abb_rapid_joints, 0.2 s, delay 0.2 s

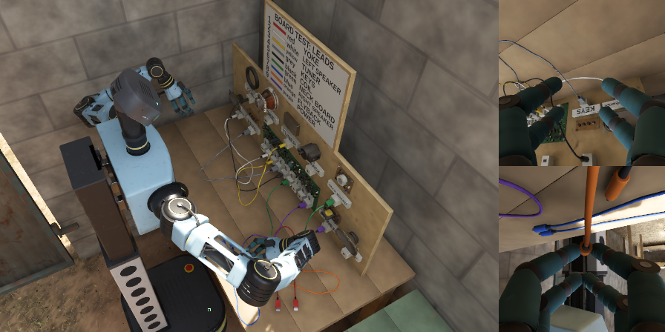R joints 77 71 -109 98 130 -90 142, 274 -271 81, -66 49 -57, -59 -81 -1, 8, tips 18 -8 131, 19 16 132, -19 7 130, -19 -7 130. L joints -47 51 62 131 86 -86 -113, 345 413 198, 41 -24 -88, 50 87 0, 40, tips 18 28 131, 19 -28 131, -19 -28 131, -19 28 131. Torso joints 711. Base. Camera -53 -878 1318, 31 58 -75, 88 -47 0
T_ROB_R: MoveAbsJ [77.0,70.7,-109.3,97.7,129.7,-89.5,141.8], vmax, fine, tool0;
T_ROB_R: g_MoveTo 8.5;
T_ROB_R: Set_thumb [18.2,-8.4,130.9];
T_ROB_R: Set_index [18.6,16.3,131.5];
T_ROB_R: Set_middle [-18.6,6.7,130.2];
T_ROB_R: Set_ring [-18.6,-6.6,130.1];
T_ROB_L: MoveAbsJ [-46.6,50.8,61.8,130.9,86.0,-86.2,-112.9], vmax, fine, tool0;
T_ROB_L: g_MoveTo 40.0;
T_ROB_L: Set_thumb [18.1,28.1,131.4];
T_ROB_L: Set_index [18.6,-28.2,131.1];
T_ROB_L: Set_middle [-18.6,-27.9,130.8];
T_ROB_L: Set_ring [-18.6,27.9,131.1];
Set_torso [711.2];
Set_base [0.0,0.0,0.0];

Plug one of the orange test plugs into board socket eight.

T_ROB_R: MoveAbsJ [81.7,65.6,-111.3,106.2,123.5,-93.9,142.2], vmax, fine, tool0;
T_ROB_R: g_MoveTo 0.0;
T_ROB_R: Set_thumb [18.2,-4.5,129.3];
T_ROB_R: Set_index [18.6,9.2,129.4];
T_ROB_R: Set_middle [-18.6,3.7,129.0];
T_ROB_R: Set_ring [-18.6,-3.6,129.0];
T_ROB_L: MoveAbsJ [-46.7,50.7,61.7,130.9,86.0,-86.1,-113.0], vmax, fine, tool0;
T_ROB_L: g_MoveTo 40.4;
T_ROB_L: Set_middle [-18.6,-28.0,130.8];
T_ROB_L: Set_ring [-18.6,27.6,131.3];
Set_base [-0.1,0.0,0.0];
